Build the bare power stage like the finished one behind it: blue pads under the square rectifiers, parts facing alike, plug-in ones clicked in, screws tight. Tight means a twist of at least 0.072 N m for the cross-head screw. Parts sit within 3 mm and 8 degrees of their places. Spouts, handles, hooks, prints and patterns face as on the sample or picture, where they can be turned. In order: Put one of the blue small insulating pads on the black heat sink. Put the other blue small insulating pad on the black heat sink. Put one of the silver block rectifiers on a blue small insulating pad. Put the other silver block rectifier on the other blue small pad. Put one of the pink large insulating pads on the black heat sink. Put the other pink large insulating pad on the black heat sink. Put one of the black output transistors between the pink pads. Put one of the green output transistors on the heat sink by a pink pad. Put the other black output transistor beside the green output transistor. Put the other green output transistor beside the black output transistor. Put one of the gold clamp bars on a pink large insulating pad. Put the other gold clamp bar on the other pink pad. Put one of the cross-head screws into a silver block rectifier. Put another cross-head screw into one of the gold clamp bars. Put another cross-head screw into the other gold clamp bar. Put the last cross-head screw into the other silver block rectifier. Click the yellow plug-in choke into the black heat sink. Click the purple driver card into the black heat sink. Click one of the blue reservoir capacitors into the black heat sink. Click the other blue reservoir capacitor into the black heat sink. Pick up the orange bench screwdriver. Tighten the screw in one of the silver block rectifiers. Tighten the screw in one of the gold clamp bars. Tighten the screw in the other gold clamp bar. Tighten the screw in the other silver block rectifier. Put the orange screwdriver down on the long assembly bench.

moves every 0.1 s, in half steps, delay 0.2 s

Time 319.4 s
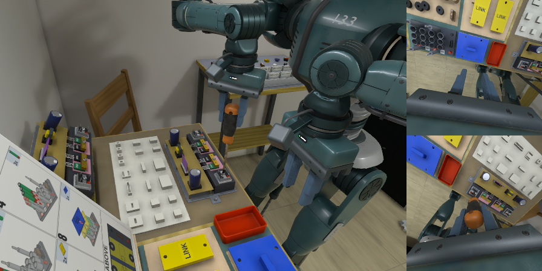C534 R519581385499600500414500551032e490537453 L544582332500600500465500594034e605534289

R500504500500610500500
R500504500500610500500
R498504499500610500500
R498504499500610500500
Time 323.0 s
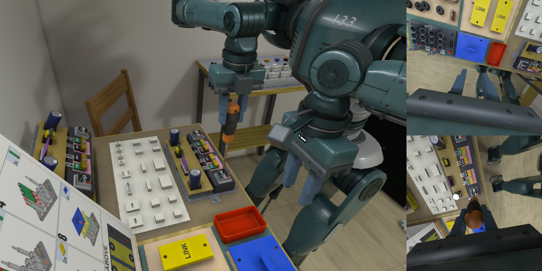C534 R519580385500600499591501542032e490535454 L544582332500600500465500594034e605534289

R500500500500394500500
R500500500500392500500
R500500500500392500500
R499500502500394500500
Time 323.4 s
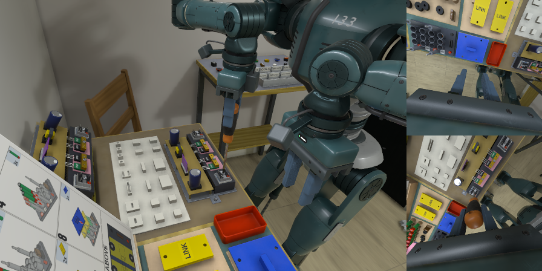C534 R519581385500600499532501595032e490536453 L544582332501600500465500594034e605534289

R499500502500394500500
R500500500500394500500
R500498500500394500500
R500498500500394500500
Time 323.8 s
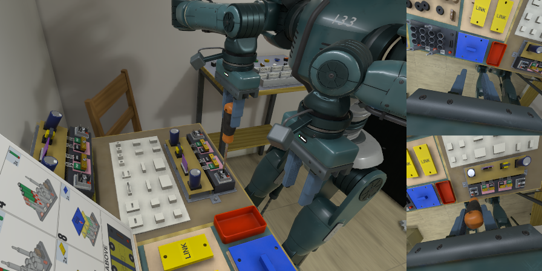C534 R519581385500600500452500588032e490537453 L544582332501600500465500594034e605534289

R500500500500394500500
R500500500500394500500
R500500500499400502500
R500504500499438502500
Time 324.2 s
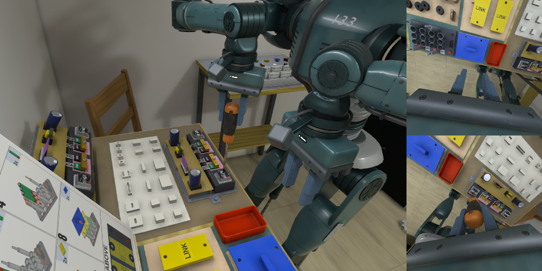C534 R519581385500600500404500526032e490537453 L544582332500600500465500594034e605534289

R499510502502486501500
R499508502500542500500
R499506502500586500500
R500506500500606500500
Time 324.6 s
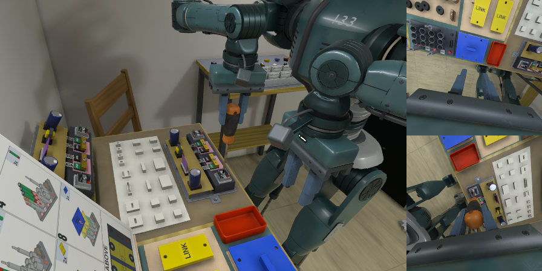C534 R519581385499600500402499481032e491538453 L544582332500600500465500594034e605534289

R500504500500610500500
R500504500500610500500
R498504499500610500500
R498504499500610500500
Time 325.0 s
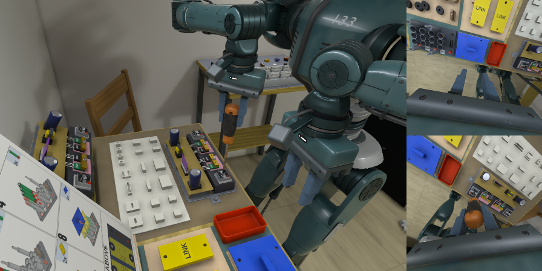C534 R519581385499600500413499550032e490538453 L544582332500600500465500594034e605534289

R500504500500610500500
R500504500500610500500
R500504500500610500500
R500504500500610500500
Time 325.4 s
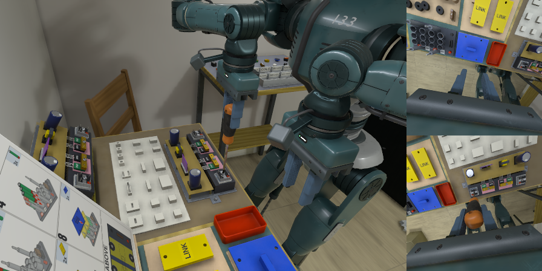C534 R519581385500600499477500597032e490537453 L544582332500600500465500594034e605534289

R500504500500610500500
R498504499500610500500
R498504499500610500500
R498504499500612500500
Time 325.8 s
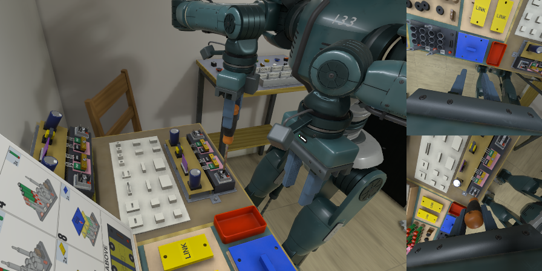C534 R520581385500600499556501583032e490537453 L544582332500600500465500594034e605534289

R500504500500610500500
R499504502500610500500
R499504502500610500500
R498504499500608500500
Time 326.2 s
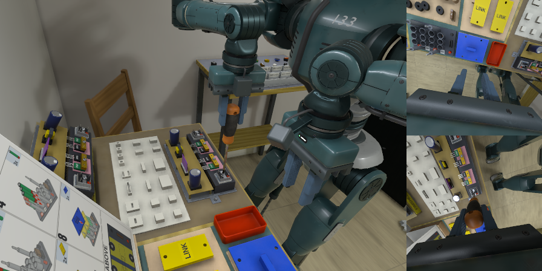C534 R519581385499600499599501516032e490536453 L544582332500600500465500594034e605534289

R498504499500610500500
R500504500500610500500
R500504500500610500500
R500504500500610500500
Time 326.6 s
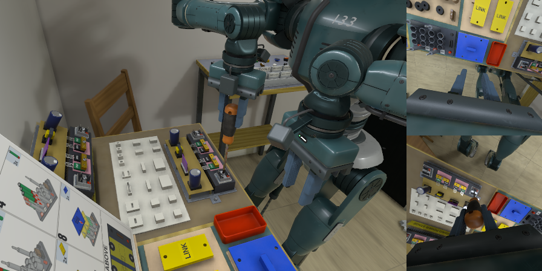C534 R519581385499600499579500438032e490535454 L544582332500600500465500594034e605534289

R500504500500600500500
R500500500500560500500
R500494500500508500500
R500494500500452500500
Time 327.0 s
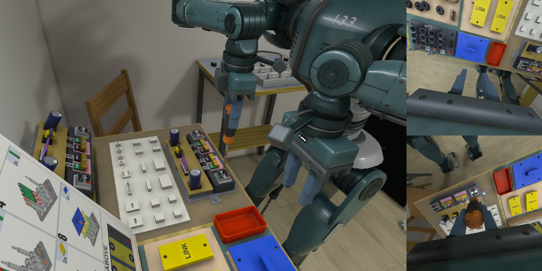C534 R519581385498600499512499401032e490534453 L544582332500600500465500594034e605534289

R500496500500412500500
R500500500500398500500
R500500500500394500500
R500500500500396500500
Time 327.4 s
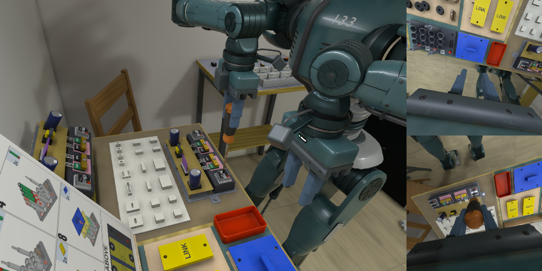C534 R519581385499600499538500408032e490534453 L544582332501600500465500594034e605534289

R500500500500392500500
R500500500500394500500
R501498498500394500500
R501498498500394500500
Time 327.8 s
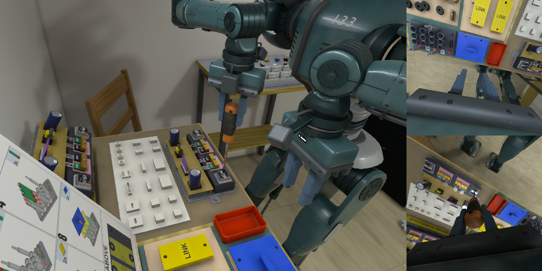C534 R519581385499600499593500464032e490535454 L544582332500600500465500594034e605534289

R500500500500394500500
R500500500500394500500
R500500500500392500500
R502500501500394500500
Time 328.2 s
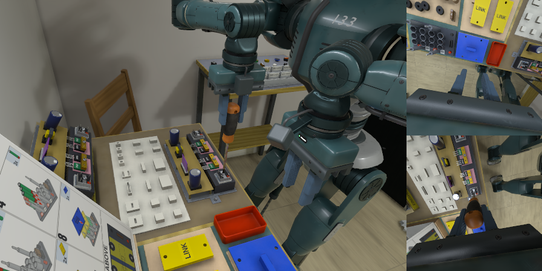C534 R519581385500600499591501542032e490536453 L544582332500600500465500594034e605534289

R501500503500394500500
R499500502500394500500
R500500500500394500500
R500500500500392500500
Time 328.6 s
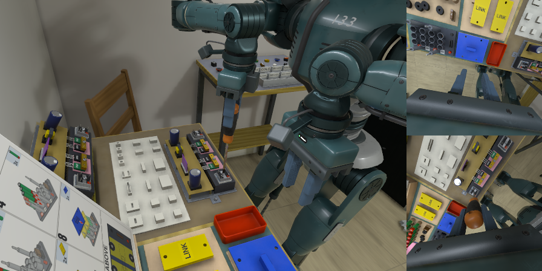C534 R519581385500600499531501595032e490537453 L544582332501600500465500594034e605534289

R500498500500394500500
R500498500500394500500
R500500500502394501500
R499500502502392501500
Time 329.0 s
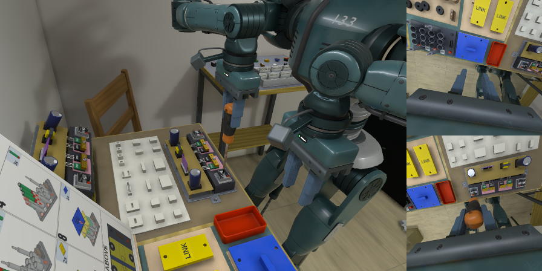C534 R519581385500600499453500588032e490537453 L544582332500600500465500594034e605534289

R499500502500394500500
R500500500500392500500
R500500500500400500500
R500500500500440500500
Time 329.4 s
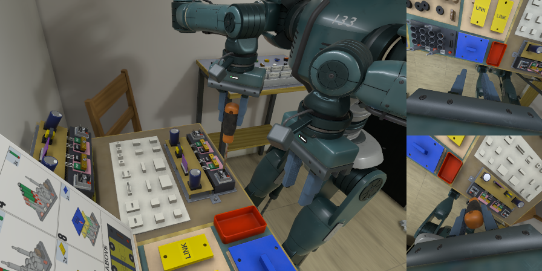C534 R519581385499600500404499526032e491538453 L544582332500600500465500594034e605534289

R500498500500480500500
hold
hold
R500506500
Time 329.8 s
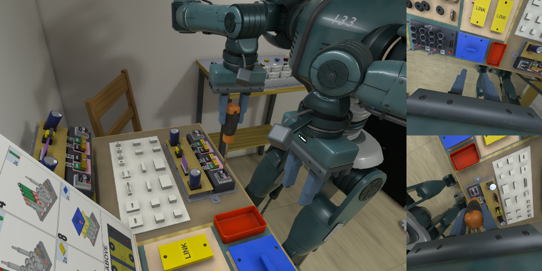C534 R519581385499600500402499479032e491538453 L544582332500600500465500594034e605534289

R500510500500506500500
R500508500500544500500
R500506500500586500500
R500504500500604500500
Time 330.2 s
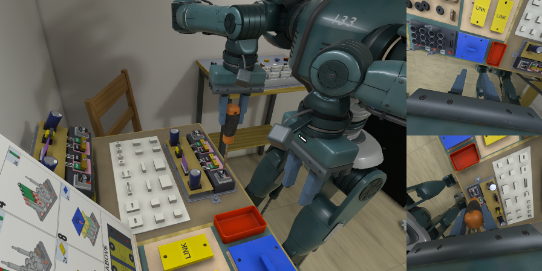C534 R519581385499600500402499481032e491538453 L544582332500600500465500594034e605534289

R500504500500610500500
R500504500500610500500
R500504500500610500500
R500504500500608500500
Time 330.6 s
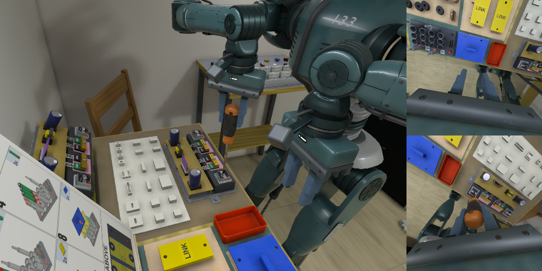C534 R519581385499600500413499550032e491538453 L544582332500600500465500594034e605534289

R498504499500610500500
R498504499500610500500
R500504500498610499500
R500504500500610500500
